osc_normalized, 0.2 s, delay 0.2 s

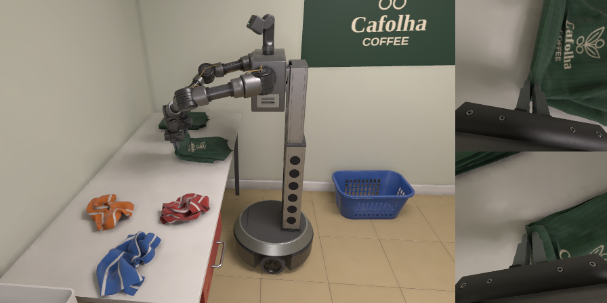R 597 -100 875, 7 -34 -94, -100 0 -7, 7. L 598 111 875, 6 -35 -94, -100 0 -7, 6. Base. Camera 30 1774 1723, 13 -88 -46, -99 -13 -4

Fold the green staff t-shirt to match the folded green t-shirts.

[0.000, 0.000, 0.000, 0.000, 0.000, 0.000, 0.87, 0.000, 0.000, 0.000, 0.000, 0.000, 0.000, 0.88, 0.001, 0.000, 0.001]
